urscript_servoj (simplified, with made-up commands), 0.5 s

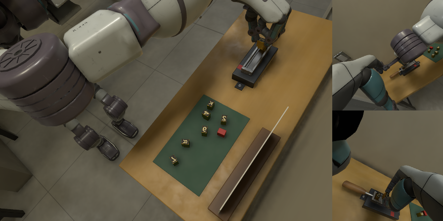R joints 138 -17 -93 73 63 -89 95, 703 421 97, 5 2 -100, 100 -7 5, 5, tips 22 39 153, 24 74 155, 9 56 79. L joints 86 108 -26 120 99 -71 22, 538 527 253, 0 0 -100, -100 0 0, 119, tips 21 14 152, 30 -130 153, 6 -130 154. Torso joints 289. Camera 851 -45 582, -41 26 -87, 76 62 -18
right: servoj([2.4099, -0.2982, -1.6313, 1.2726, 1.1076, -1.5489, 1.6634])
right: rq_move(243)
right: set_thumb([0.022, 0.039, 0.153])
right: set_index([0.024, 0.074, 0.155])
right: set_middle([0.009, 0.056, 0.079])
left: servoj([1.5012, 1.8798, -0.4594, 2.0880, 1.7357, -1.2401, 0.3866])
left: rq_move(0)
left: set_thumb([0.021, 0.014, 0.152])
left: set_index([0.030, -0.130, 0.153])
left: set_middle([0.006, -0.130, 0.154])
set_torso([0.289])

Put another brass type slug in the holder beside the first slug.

right: servoj([2.3881, -0.3142, -1.6217, 1.2226, 1.1355, -1.5287, 1.5824])
right: rq_move(255)
right: set_thumb([0.024, 0.052, 0.150])
right: set_index([0.026, 0.061, 0.151])
left: servoj([1.5020, 1.8802, -0.4600, 2.0889, 1.7363, -1.2397, 0.3840])
left: set_index([0.030, -0.128, 0.153])
